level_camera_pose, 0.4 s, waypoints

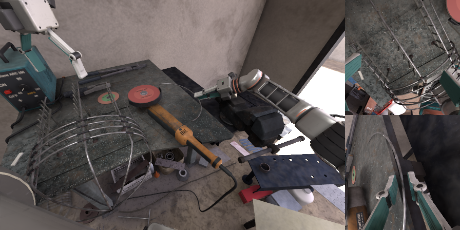R 143 435 601, -75 55 36, 65 73 23, 22. L -337 198 388, 0 100 0, 97 0 -26, 144. Camera 445, 0 69 72, 100 0 0
R536609400425555536565573523022 L416549347500600500597500474144

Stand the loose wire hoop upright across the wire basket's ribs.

R535609400425555537565573523000
